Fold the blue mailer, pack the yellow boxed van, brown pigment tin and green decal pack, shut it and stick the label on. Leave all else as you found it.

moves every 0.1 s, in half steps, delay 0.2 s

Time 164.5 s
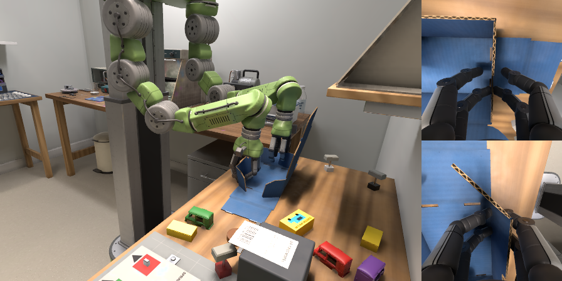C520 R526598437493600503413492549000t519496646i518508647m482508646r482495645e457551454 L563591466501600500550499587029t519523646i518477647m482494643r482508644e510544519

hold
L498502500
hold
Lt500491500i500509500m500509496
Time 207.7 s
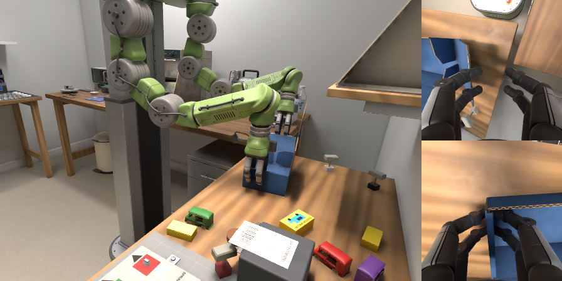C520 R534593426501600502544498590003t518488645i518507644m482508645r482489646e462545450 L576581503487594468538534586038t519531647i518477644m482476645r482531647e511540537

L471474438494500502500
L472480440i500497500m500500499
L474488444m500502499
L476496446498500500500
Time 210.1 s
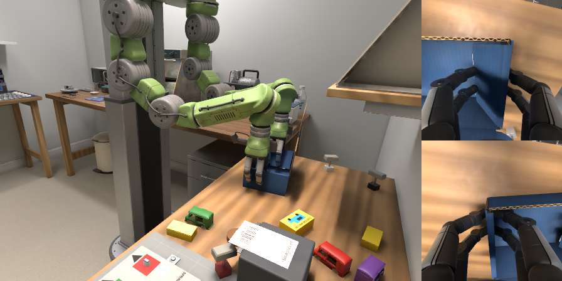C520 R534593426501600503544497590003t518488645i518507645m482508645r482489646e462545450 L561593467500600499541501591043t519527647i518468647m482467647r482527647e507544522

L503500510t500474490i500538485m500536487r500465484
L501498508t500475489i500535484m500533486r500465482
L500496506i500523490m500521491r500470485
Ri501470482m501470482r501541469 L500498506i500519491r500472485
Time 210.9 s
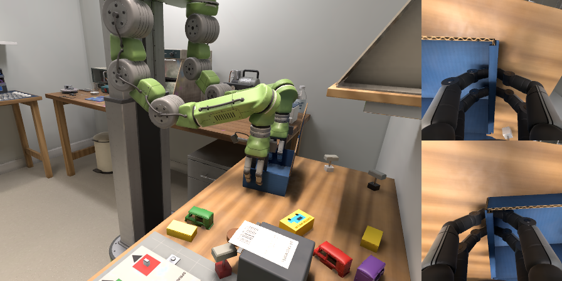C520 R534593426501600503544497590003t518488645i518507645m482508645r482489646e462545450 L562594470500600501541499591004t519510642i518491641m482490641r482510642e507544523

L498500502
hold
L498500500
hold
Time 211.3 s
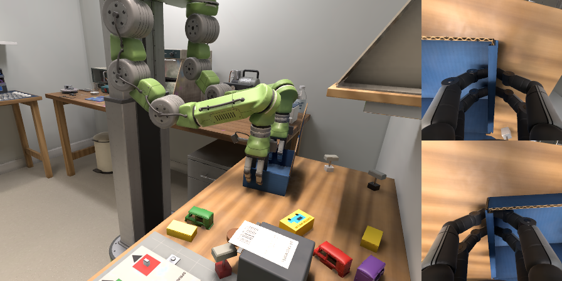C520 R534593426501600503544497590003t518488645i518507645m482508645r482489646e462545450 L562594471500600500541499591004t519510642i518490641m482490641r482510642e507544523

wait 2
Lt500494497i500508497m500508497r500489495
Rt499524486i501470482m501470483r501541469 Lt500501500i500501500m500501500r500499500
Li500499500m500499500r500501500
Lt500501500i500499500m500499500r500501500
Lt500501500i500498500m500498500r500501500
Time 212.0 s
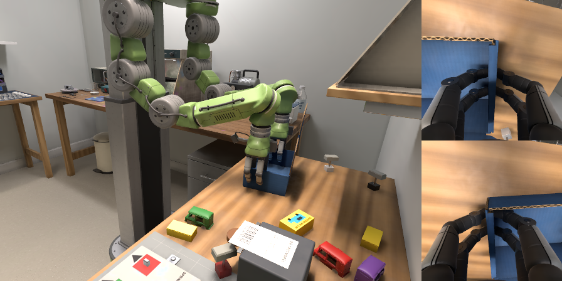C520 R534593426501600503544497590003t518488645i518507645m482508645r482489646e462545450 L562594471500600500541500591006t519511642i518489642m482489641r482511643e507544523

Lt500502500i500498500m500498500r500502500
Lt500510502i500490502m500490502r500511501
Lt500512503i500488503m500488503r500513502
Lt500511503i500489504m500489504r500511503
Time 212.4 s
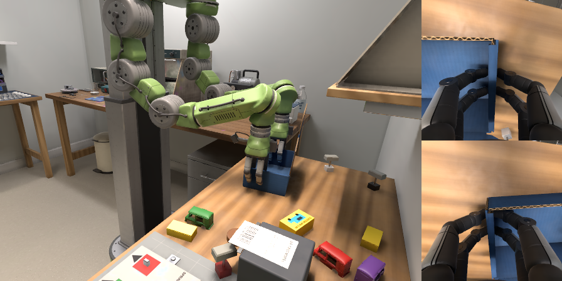C520 R534593426501600503544497590003t518488645i518507645m482508645r482489646e462545450 L562594471501600500542499591010t519513642i518487642m482487642r482513643e507544523

Lt500506502r500507502
Lt500504502i500496502m500496502
Lt500502501r500502501
hold
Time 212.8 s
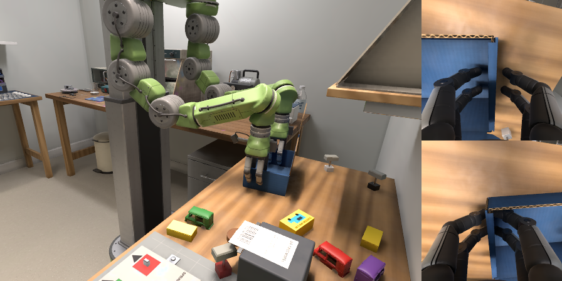C520 R534593426501600503544497590003t518488645i518507645m482508645r482490646e462545450 L562594471501600500542499591035t519526646i518475646m482475646r482526646e507544523

Li500499500
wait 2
L500482502
L500452502
L500432504
L501430508
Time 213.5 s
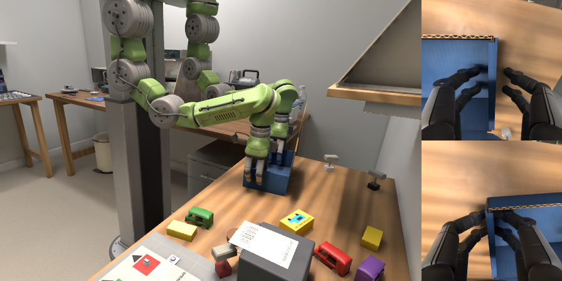C520 R534593426501600503544497590003t518488645i518507645m482508645r482490646e462545450 L562593471500600500541500591040t519528647i518472647m482473647r482528647e507544523

L505448518
L512472531
L510490529
L505496516
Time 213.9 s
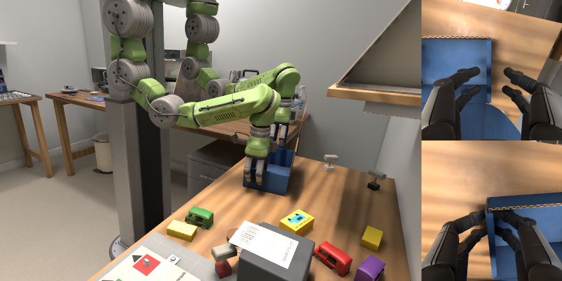C520 R534593426501600503544497590003t518488645i518507645m482508645r482490646e462545450 L563579473501600500542500591040t519528647i518472647m482473647r482528647e508538523

hold
L498500500
hold
L496504502500498500500
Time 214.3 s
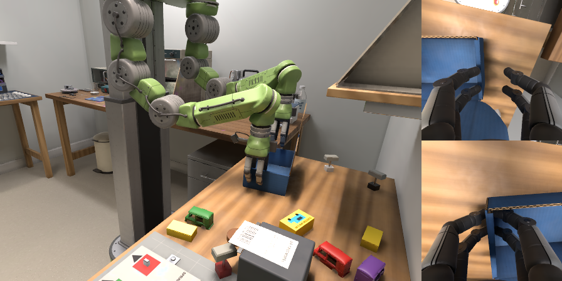C520 R534593426501600503544497590003t518488645i518507645m482508645r482490646e462545450 L565578477500600500542500591040t519528647i518472647m482473647r482528647e508537524

L492514505
L490518505500498500500
L494516502
L498518502m500499500
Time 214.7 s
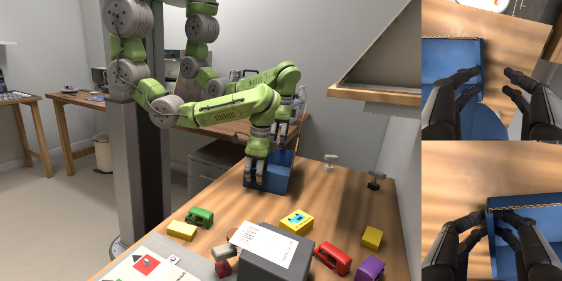C520 R534593426501600503544497590003t518488645i518507645m482508645r482490646e462545450 L564580477500600500541500591040t519528647i518472647m482473647r482528647e508538525

L498522504
L498526504m500497501
L498532506i500497502
L498532506i500496503m500496502
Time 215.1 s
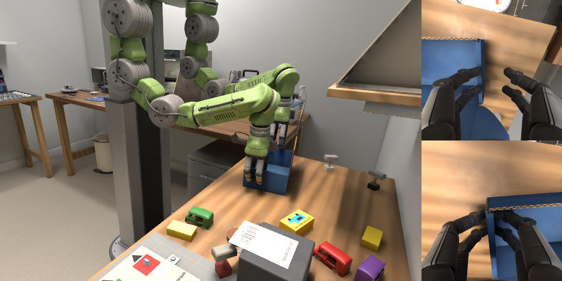C520 R534592426501600503544497590003t517488645i518507645m482509645r482490646e462545450 L564581477500600499540501592038t519528647i518474645m482474645r482528647e507539525

Lm500495503
Li500495504m500494503
Rt501524486i500470483r500541468 Li500494505m500493504
hold
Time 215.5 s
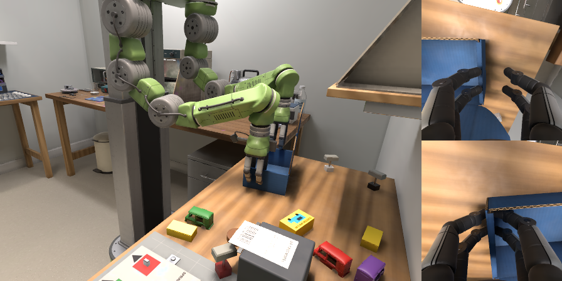C520 R534592426502600502544497590003t517488645i518507645m482509646r482490646e462545450 L564582476500600497540502591037t519528647i518475644m482475645r482528647e507540525

L501534508i500493505m500492504
L501538508i500492505m500491504
L501540510
Li500491505m500490504
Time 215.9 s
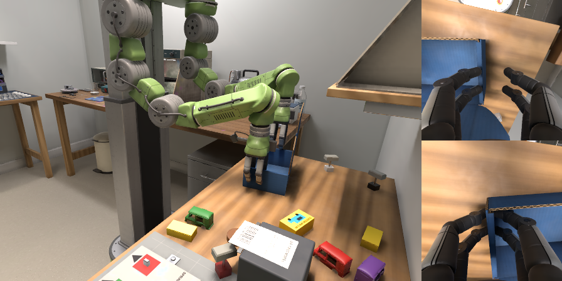C520 R534592426502600502543497590003t518488645i518507645m482509646r482490646e462545450 L564581476500600497541503591037t519528647i518475645m482475645r482528647e508540525

Li500491505m500490504
Li500491505m500489504
Li500490504
L498532506t500505500i500485504m500483503r500505500
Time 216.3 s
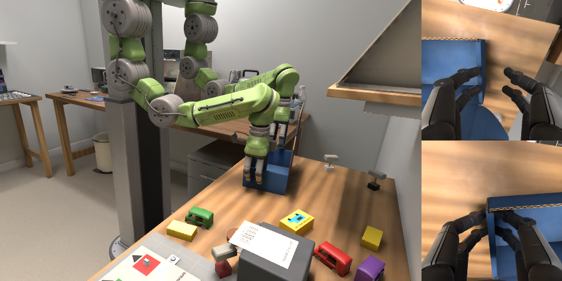C520 R534592426502600502543497590003t518488645i518507645m482509646r482490646e462545450 L564581477500600496541504591038t519528647i518474646m482474646r482528647e508540526

L498514504t500511500i500477503m500476502r500511500
R500500498506500498500 L496496502t500512500i500473501m500472500r500513500
R498496494514500493500 L496480498i500472500m500487498r500509500
R492496495516502493500 L500464500500510496500i500496498m500503498
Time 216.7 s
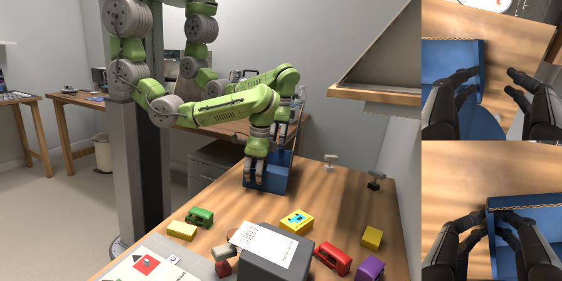C520 R534593426501600503544497590003t518488645i518507645m482509646r482490646e462545450 L564581477499600498540502591054t519535647i518465648m482458649r482534647e508539526

R484498499508506495500 L504466506492528497500i500509499m500509499
R482498505502510500500i500469481m500468481 L511472509486538495500i500511499m500508500
R484498507500512500500 L515476511484542495500i500507499m500504500
R486500507500512500500 L517480509484544497500
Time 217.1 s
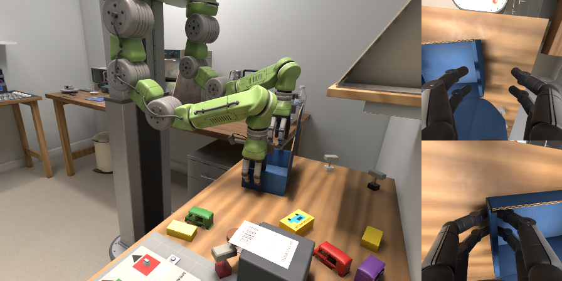C520 R532593426506599511546487588003t518489645i518508645m482509646r482491645e460546448 L565575477500600495553504585071t519541647i518454647m482456647r482541647e507537526

R488500505500510500500 L517480507484544497500
R486500505500512500500 L517478507484542497500
R486500505500512500500 L517478509486542497500
R488500505500508500500 L519478507486544497500
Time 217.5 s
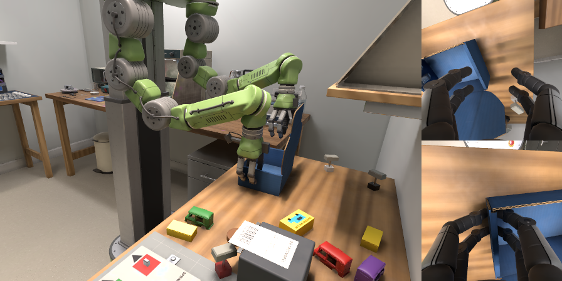C520 R530592427507599511553487584003t518489645i518508645m482509646r482491645e456547450 L569570479499598482577512562066t519541647i518458646m482458647r482541647e508536528

Re498504500 L520478505484544497500e522476502
L528478498484542497500
R498500502 L539476491484540497500
L551476478488532497500
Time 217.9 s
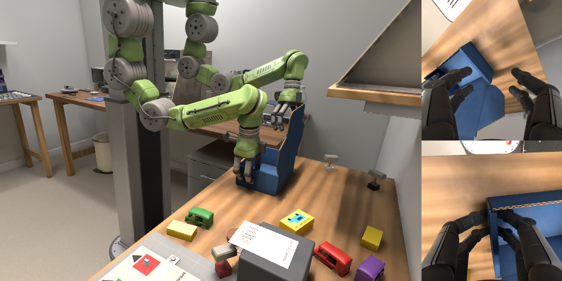C520 R528592428507599510558487581003t518489645i518508645m482509646r482491645e454548451 L574566479493596472593516532066t519541647i518458646m482458647r482541647e512532529

L561480461494516498500
L552488464498504498500
L525494482
hold
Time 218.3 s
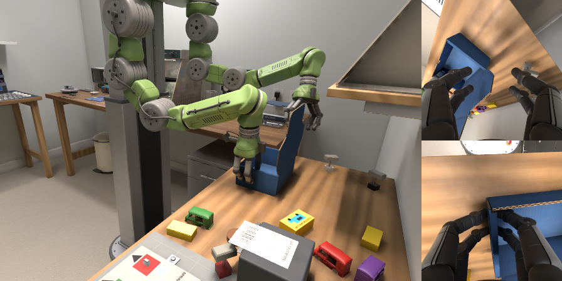C520 R528593428507599510558487581003t518489645i518508645m482509646r482491645e454549451 L586561473487594467598517512066t519541647i518458646m482458647r482541647e525525525

Rt500523487i500468480m500467480r500539469 L496496500500500498500
hold
hold
hold
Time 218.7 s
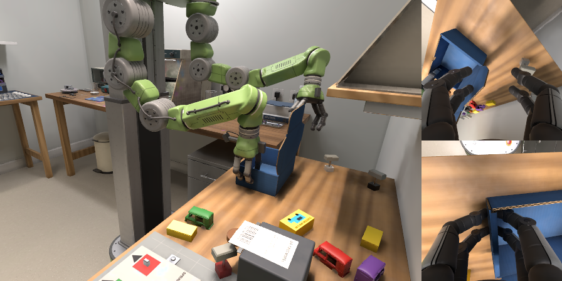C520 R528592428507599510558487581003t518489645i518508645m482509646r482491645e454549451 L587561471488594467598516511066t519541647i518458646m482458647r482541647e528524524

hold
R500500498 L498502502
hold
hold
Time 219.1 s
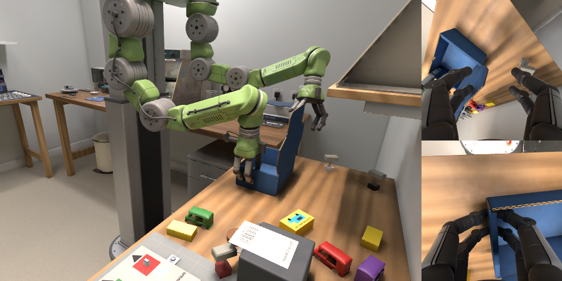C520 R528593428507599511558487581003t518489645i518508645m482509646r482491645e454549451 L587561471488594467598516512066t519541647i518458646m482458647r482541647e528524523

L498498500
hold
L494500496
L476504474500498500500
L456506449500496500500
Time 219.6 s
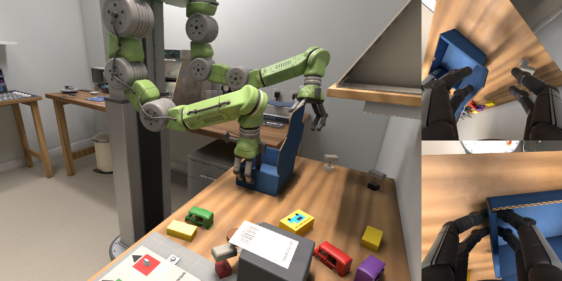C520 R528593428507599511557487581003t518489645i518508645m482509646r482491645e454549451 L587561471488594467598516512066t519541647i518458646m482458647r482541647e528525523

L450506445500492502500
L457506453500484504500
L472502472503474508500
L483500491505466512500
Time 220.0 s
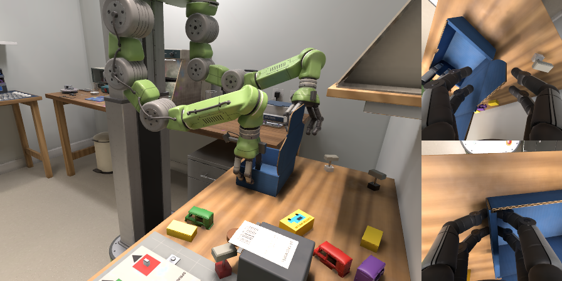C520 R528593428507599511558487581003t518489645i518508645m482509646r482491645e454549451 L579563462489594467597517517066t519541647i518458646m482458647r482541647e523528521

L488498503505462512500
L486498505507462512500
L482498503509462511500
Rt500522488m500466479r500539471 L478498500509460509500
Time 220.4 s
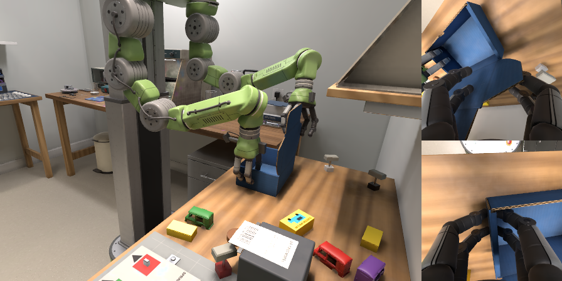C520 R528593428507599511557487581003t518488645i518508645m482510646r482491645e454549451 L575563460490594468588523542067t519541647i518458646m482458647r482541647e521530520

L474502496511460507500
L470504494510462505500t500498500
L460512495508468499500t500497500
R498498502498502500500 L450522496505474492500i500505500m500505500r500496500
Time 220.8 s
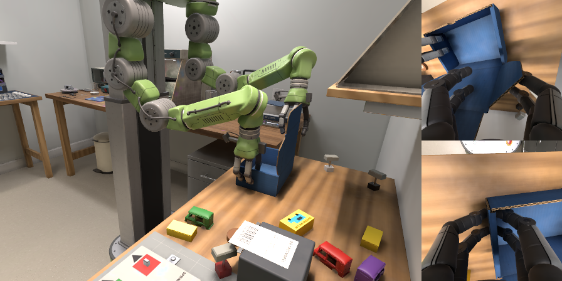C520 R528593428507599511557487581003t518488645i518507645m482509646r482491645e454549451 L571563460494596472570524567069t518543647i518458646m482459647r482541647e518531520

R498498502 L446528496501478484500t500493499i500510499m500510499r500490499
L450530496499484480500t500498500i500499500m500499500r500501500
L461530483492490478500
L471526466486496477500i500495501r500503500
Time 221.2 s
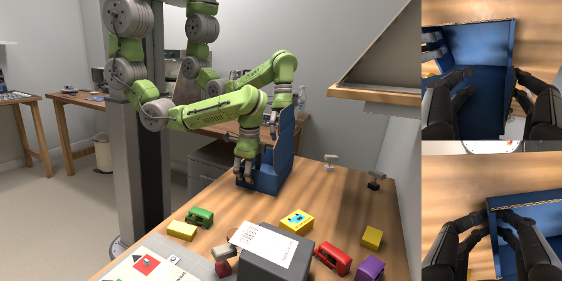C520 R528593428507599510558488581003t518488645i518507645m482509646r482491645e454549451 L561568459507596475558517580060t518540646i518464646m482465646r482537646e508538523

L487516457489500481500
L499508454491502489500r500495500
L509504457r500493500
L517504465498500498500r500492500
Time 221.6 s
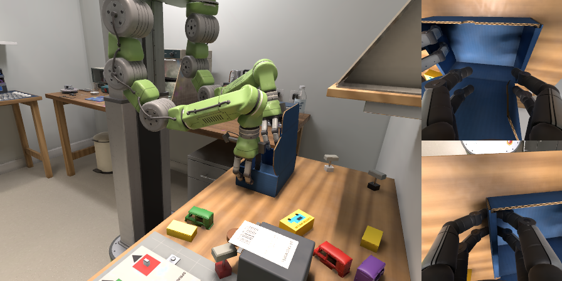C520 R528593428507599510558488580003t518488645i518508645m482509646r482490645e454549451 L557573451522592468557514581066t518541647i518459647m482459647r482547646e499546527

Ri500467479r500540470 L520502472r500491500
L519500481r500492500
L511500489r500492500
Lr500493500
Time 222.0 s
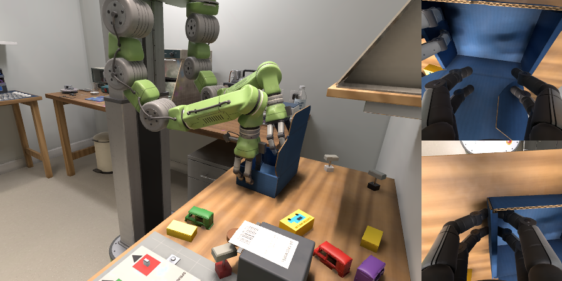C520 R528593428507599510559488580003t518490645i518509646m482508646r482489645e455549451 L560574444523592467557514581066t518541647i518459647m482459647r482543646e502545522

hold
L496498504
L485496519
Ri500466478m500468480 L477494536r500497500
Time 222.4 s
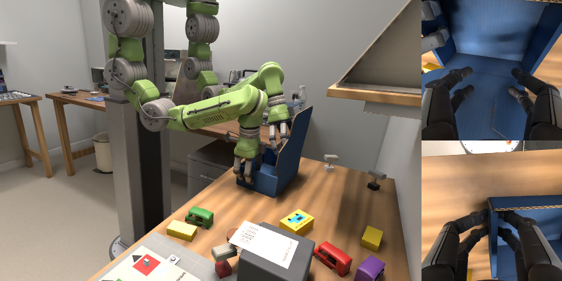C520 R528593428507599510559488580003t518490645i518509646m482508646r482489645e454549451 L561574443523591467557514581066t518541647i518459647m482459647r482539647e503545521

L473494544500502502500r500498500
L475494548502502504500r500499500
R500498500500498500500 L480492550504500506500r500501500
R500498500 L486490553507500510500
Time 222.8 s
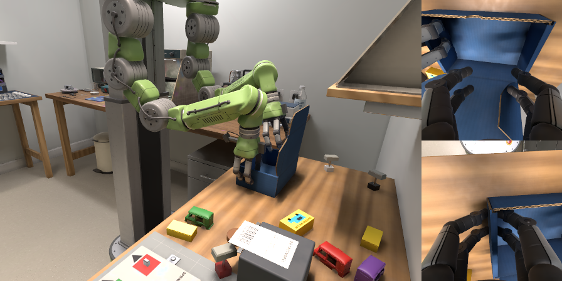C520 R528593428507599510558488580003t518489645i518508646m482509646r482490645e454549451 L557573451522592467558515580066t518541647i518459647m482459647r482538647e500546526

L490482555509500513500r500503500
L492476557509500515500
L505486566504500506500
L519500573500500496500
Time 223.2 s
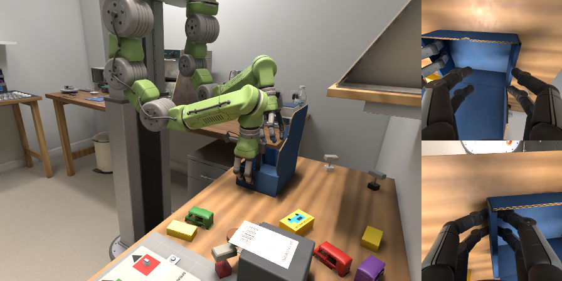C520 R528593428507599510558488581003t518489645i518508645m482509646r482490645e455549451 L554570462515595471557515581066t518541647i518459647m482459647r482539647e497545531

L528506576497498490500r500501500
L528506578497498488500
L528506576497500488500
L525506570497500490500
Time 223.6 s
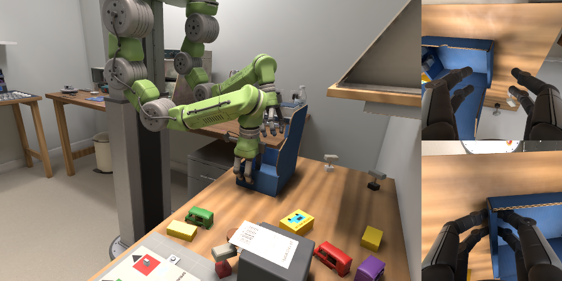C520 R528593428507599510558488581003t518489645i518508645m482509646r482490645e455549451 L559569478519594471557514581066t518541647i518459647m482459647r482540647e494545537

L515504543498498494500
hold
R498500500
L498500500
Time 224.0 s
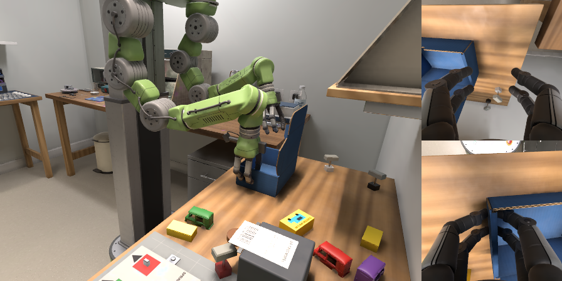C520 R528593428507599510558488581003t518489645i518508645m482509646r482490645e455549451 L564570490524592468557514581066t518541647i518459647m482459647r482541647e488547542

Rt500516492i500473484m500474485r500532480
Rt500506498i500490496m500490496r500512495
Rt500499500i500501500m500500501r500499500
Ri500501500m500501500
Rt500499500i500501500m500501500r500499500
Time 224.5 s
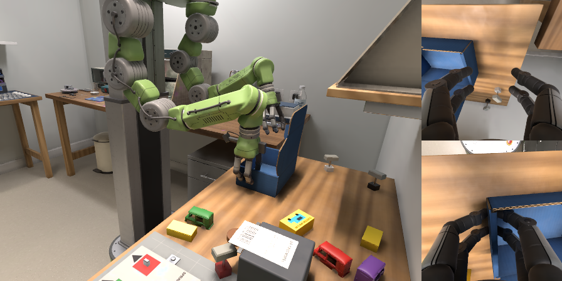C520 R528593428507599510558488581005t518488645i518509646m482510646r482489646e455549451 L564571490524592468557513581066t518541647i518459647m482459647r482541647e488547542

Rt500499499i500502499m500502499r500499499
Rt500494500i500507500m500507500r500494500
Rt500486500i500516500m500516499r500486500
Rt500482501i500519501m500519500r500483501
Rt500481501i500520501m500519500r500481501
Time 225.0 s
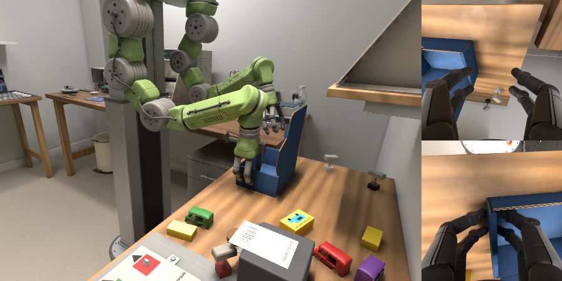C520 R528593428507599510558488581016t518483645i518514646m482515646r482484646e455549451 L564571490524592468557513581066t518541647i518459647m482459647r482541647e488547542

Rt500482501i500519500m500518500r500482500
Rt500482500i500519500m500518500r500482500
Rt500483500i500519500m500519500r500482500
Rt500487500i500515500m500515500r500485500
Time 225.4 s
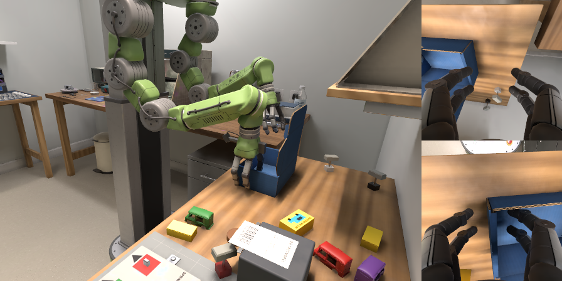C520 R528593428507599510558488581064t518458647i518538647m482538646r482462647e455549451 L564571490524592468557513581066t518541647i518459647m482459647r482541647e488547542

Rt500494500
hold
hold
hold
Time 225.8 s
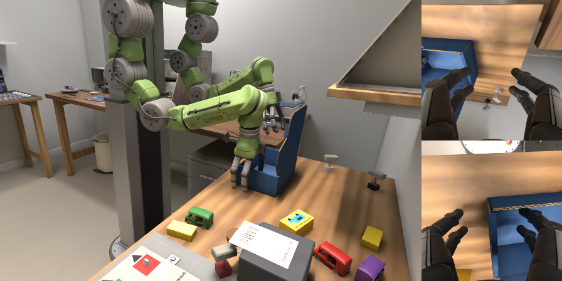C520 R528593428507599510558488581096t518444647i518555647m482555647r482445647e455549451 L564571490524592468557513581066t518541647i518459647m482459647r482541647e488547542

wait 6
R498494500
R498470502
R496444502
R494432502
R492434497
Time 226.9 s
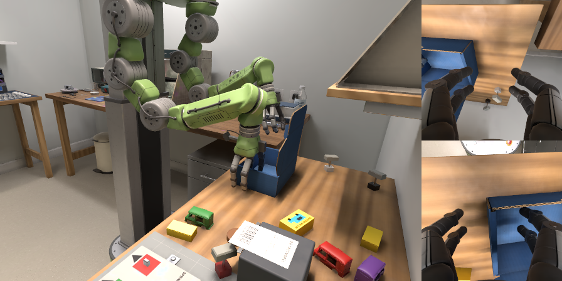C520 R528590428507599510558488581096t518444647i518556647m482556647r482445647e455548451 L564571490524592468557513581066t518541647i518459647m482459647r482541647e488547542

R485458461496506498500
R478482421490514497500
R473492404488516495500
R473494402486516495500
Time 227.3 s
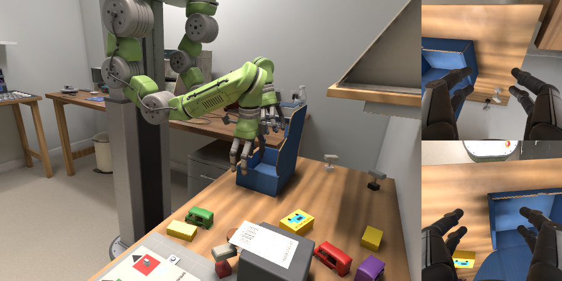C520 R526578425508599508559488580096t518444647i518556647m482556647r482445647e455542449 L564571490524592468557513581066t518541647i518459647m482459647r482541647e488547542

R475494402486516497500
R481494403486516495500
R503494406486514495500
R530496412486514497500
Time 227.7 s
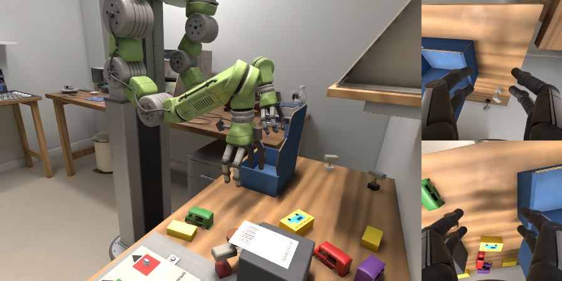C520 R520576403512599498568494573096t518444647i518556647m482556647r482445647e454543445 L564571490524592468557513581066t518541647i518459647m482459647r482541647e488547542

R559500428488514497500
R578504446490510495500
R588514466490508497500
R591526483492506497500
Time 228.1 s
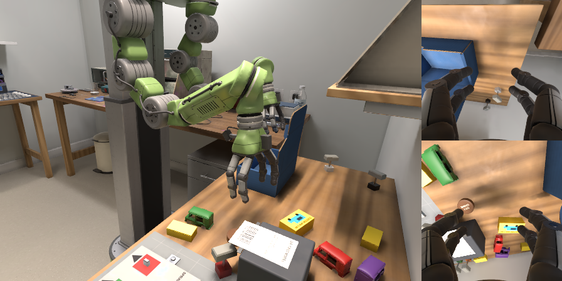C520 R526576383513598488576498565096t518444647i518556647m482556647r482445647e462542436 L564571490524592468557513581066t518541647i518459647m482459647r482541647e488547542

R588536504494504496500e530496494 Le496490502
R577540514496502496500
R547526515
R519508509
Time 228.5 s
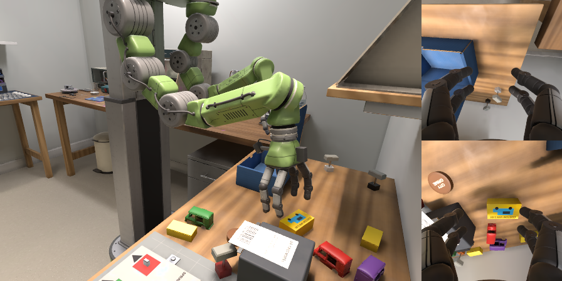C520 R545582377514597482579500562096t518444647i518556647m482556647r482445647e474539431 L564571489524592469557513581066t518541647i518459647m482459647r482541647e487546542

R502502506
hold
hold
hold
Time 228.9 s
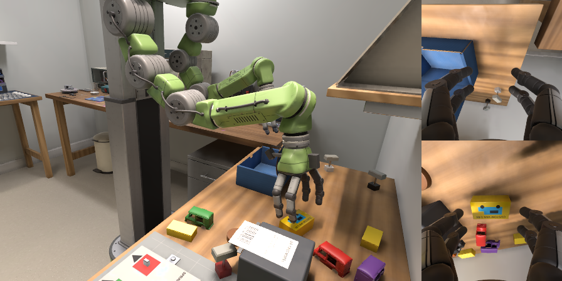C520 R551585379514597481579500561096t518444647i518556647m482556647r482445647e478538431 L564571490524592468557513581066t518541647i518459647m482459647r482541647e487546542

hold
R498498502
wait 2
R498524500
R498548500500502500500
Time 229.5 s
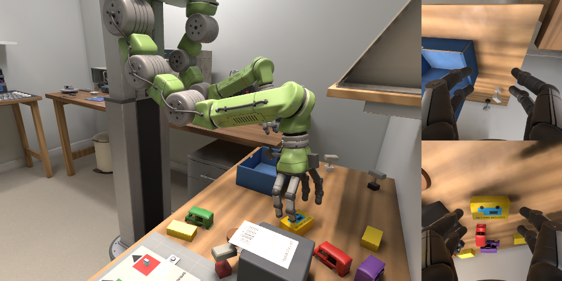C520 R551585379515597481579500562096t518444647i518556647m482556647r482445647e478538432 L564571490524592468557513581066t518541647i518459647m482459647r482541647e487546542

R498550498
R498538498
R498520500
hold
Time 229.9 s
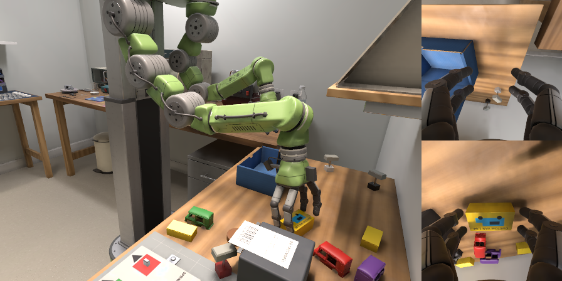C520 R551594379514597481579500561096t518444647i518556647m482556647r482445647e477539432 L564571490524592468557513581066t518541647i518459647m482459647r482541647e487546542

hold
R498498500
hold
hold
R498498498
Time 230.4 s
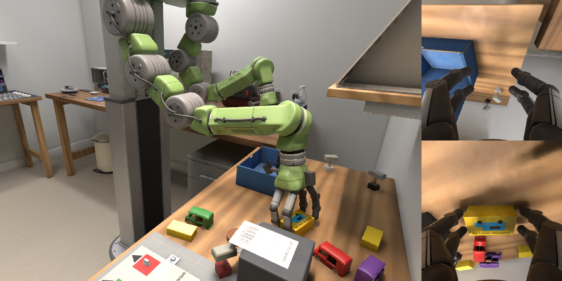C520 R551596379514597481579500561096t518444647i518556647m482556647r482445647e477540432 L564571490524592468557513581066t518541647i518459647m482459647r482541647e487546542

hold
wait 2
Rt500508500i500495500m500495500r500505500
hold
Ri500495500m500495500r500505500
